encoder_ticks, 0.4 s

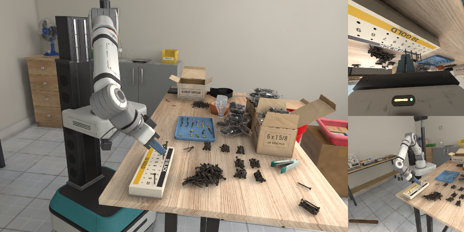R joints 44 46 79 41 76 -126, 586 -305 66, 29 61 -74, -90 43 0, 2. Torso joints 339. Base. Camera 969 -876 412, -48 81 -33, 85 52 4
2544,2568,2947,2516,2908,614,2,339,0,0,2048

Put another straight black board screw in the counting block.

2544,2583,2952,2520,2893,601,0,339,0,0,2048
